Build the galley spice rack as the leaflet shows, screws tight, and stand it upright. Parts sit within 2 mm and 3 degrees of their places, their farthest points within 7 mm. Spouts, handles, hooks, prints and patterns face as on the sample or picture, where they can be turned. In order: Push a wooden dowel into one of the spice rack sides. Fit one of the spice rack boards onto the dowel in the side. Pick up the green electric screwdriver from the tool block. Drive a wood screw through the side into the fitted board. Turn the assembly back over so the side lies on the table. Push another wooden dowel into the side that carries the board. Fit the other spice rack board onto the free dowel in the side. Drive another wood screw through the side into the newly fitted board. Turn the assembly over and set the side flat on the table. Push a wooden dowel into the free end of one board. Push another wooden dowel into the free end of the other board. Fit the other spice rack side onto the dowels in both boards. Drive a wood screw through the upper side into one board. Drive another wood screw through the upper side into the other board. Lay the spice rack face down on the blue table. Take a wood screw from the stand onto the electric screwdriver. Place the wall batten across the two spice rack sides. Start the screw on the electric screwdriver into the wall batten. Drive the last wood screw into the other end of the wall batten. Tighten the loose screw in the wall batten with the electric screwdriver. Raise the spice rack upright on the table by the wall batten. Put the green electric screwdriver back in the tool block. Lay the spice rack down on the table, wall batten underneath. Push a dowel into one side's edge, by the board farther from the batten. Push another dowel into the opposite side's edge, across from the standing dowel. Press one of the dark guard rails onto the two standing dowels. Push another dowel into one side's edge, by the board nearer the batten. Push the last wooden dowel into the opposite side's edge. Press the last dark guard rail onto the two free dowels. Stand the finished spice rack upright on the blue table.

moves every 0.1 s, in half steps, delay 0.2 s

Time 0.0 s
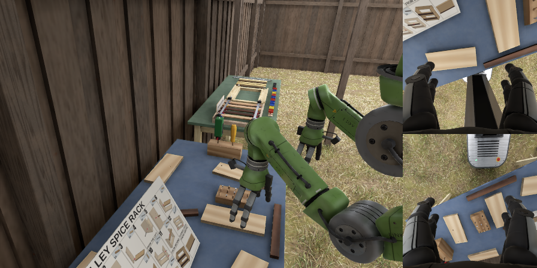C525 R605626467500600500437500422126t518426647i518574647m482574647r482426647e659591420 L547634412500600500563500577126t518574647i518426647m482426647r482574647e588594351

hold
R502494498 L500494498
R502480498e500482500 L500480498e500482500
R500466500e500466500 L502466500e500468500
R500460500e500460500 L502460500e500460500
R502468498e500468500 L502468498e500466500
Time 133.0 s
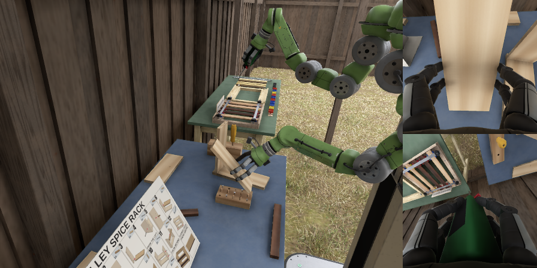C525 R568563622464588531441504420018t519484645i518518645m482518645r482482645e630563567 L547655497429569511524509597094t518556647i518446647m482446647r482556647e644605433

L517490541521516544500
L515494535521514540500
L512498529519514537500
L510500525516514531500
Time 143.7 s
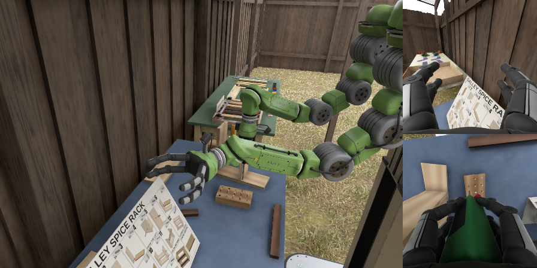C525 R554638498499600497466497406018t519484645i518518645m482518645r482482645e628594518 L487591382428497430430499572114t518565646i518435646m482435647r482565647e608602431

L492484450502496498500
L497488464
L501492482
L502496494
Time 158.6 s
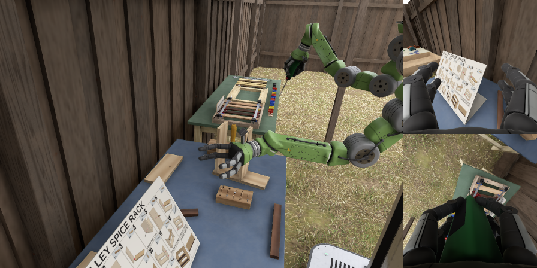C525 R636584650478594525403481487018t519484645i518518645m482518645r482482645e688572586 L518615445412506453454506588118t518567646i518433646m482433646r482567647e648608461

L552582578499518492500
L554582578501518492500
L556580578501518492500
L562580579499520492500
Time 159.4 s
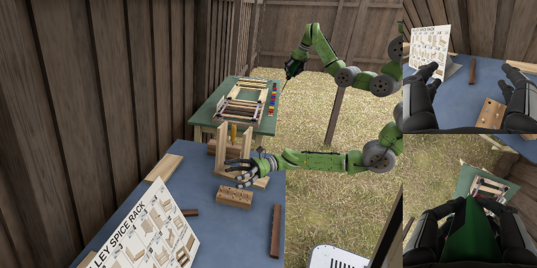C525 R636584650478594525403481487018t519484645i518518645m482518645r482482645e688572586 L542650480404517477479511597118t518567646i518433646m482433646r482567647e666613461

L584560574503528492500
L584552576505532492500
L584548578505534490500
L581542582505538488500
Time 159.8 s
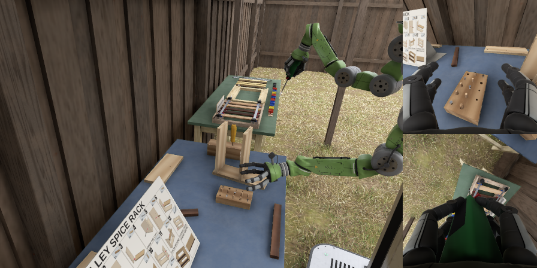C525 R636584650478594525403481487018t519484645i518518645m482518645r482482645e688572586 L559664497403522496498509600118t518567646i518433646m482433646r482567647e673614458

L575538585507540485500
L559534584507538485500
L542532579505536486500
L521526559501532488500
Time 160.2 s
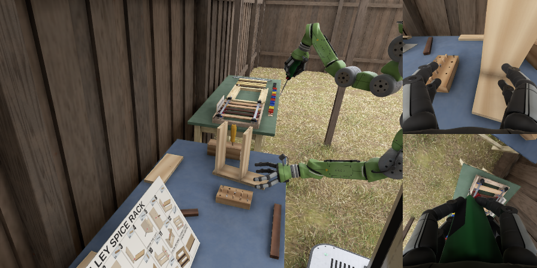C525 R636584650478594525403481487018t519484645i518518645m482518645r482482645e688572586 L574672513406529519521505598118t518567646i518433646m482433646r482567647e678614452

L505520538501528490500
L488514523502516494500
L479512514500506496500
L482504505
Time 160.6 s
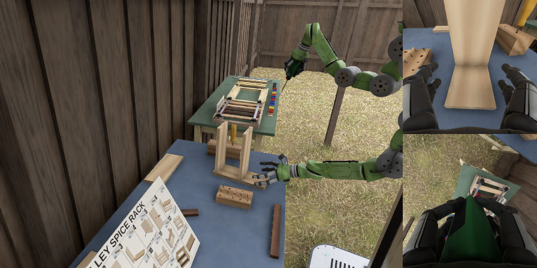C525 R636584650478594525403481487018t519484645i518518645m482518645r482482645e688572586 L579679527417537541544500590118t518567646i518433646m482433647r482567647e677615454

hold
Rt499528485i500458472m500458473
L502498498
hold
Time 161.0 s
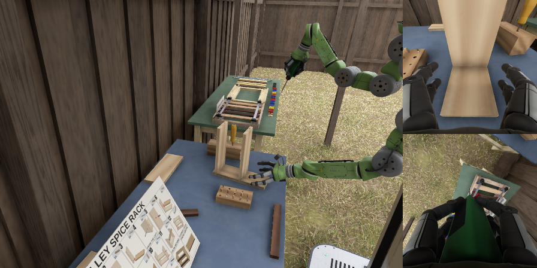C525 R636584650478594525403481487018t519484645i518518645m482518645r482482645e688572586 L576680529417538542545500589118t518567646i518433646m482433647r482567647e674615456

hold
L500500496
L498500494
hold
hold
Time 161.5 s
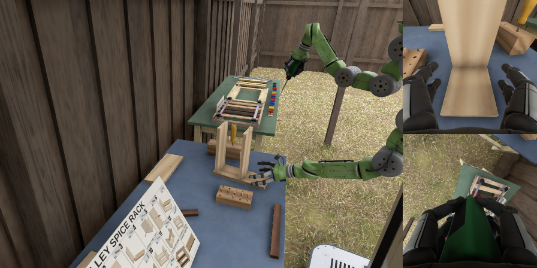C525 R636584650478594525403481487018t519484645i518518645m482518645r482482645e688572586 L576680529417538542545500589118t518567646i518433646m482433647r482567647e674615456

hold
L496502500
L490504505
L487504507
L483504509
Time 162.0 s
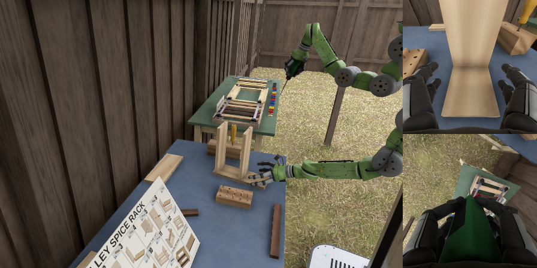C525 R636584650478594525403480487018t519484645i518518645m482518645r482482645e688572586 L576681528417538542545500589118t518567646i518433646m482433647r482567647e674615457

L481508510
L479508510
L481508510
L481508510
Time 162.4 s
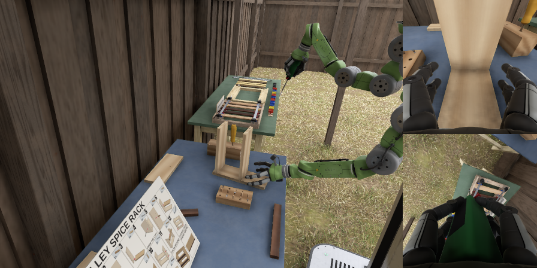C525 R636584650478594525403481487018t519484645i518518645m482518645r482482645e688572586 L573682530417538542545500589118t518567646i518433646m482433647r482567647e670615460

L481508508
L483506507
L486506505
L488504503
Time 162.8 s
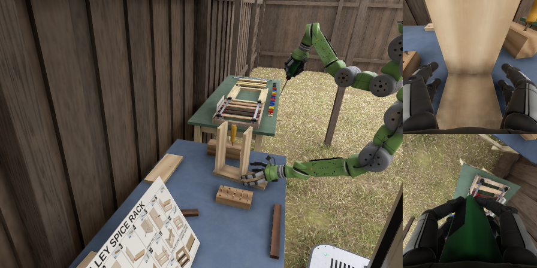C525 R636584650478594525403481487018t519484645i518518645m482518645r482482645e688572586 L568684533417538542545500589118t518567646i518433646m482433647r482567647e666615464

L490504503
L492502503
L496500500
hold
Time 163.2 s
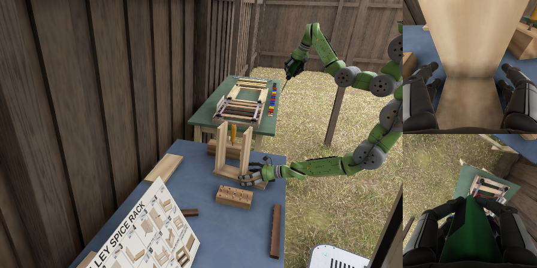C525 R636584650478594525403481487018t519484645i518518645m482518645r482482645e688572586 L565685535417538542545500589118t518567646i518433646m482433647r482567647e662615467

hold
L502498498502500502500t500496500i500504500m500503500r500497500
Lt500493500i500506500m500505500r500495500
Lt500494500m500505500r500495500
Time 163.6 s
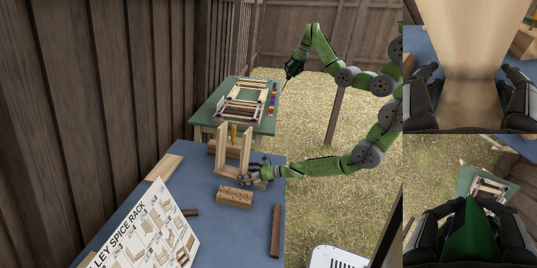C525 R636584650478594525403481487018t519484645i518518645m482518645r482482645e688572586 L564686535417538542545500589118t518567646i518433646m482433647r482567647e661614468

L500498498i500506500m500505500r500495500
Li500506500m500505500r500495500
Lt500499500i500506500m500505500r500495500
Lt500498500i500506500m500505500r500495500
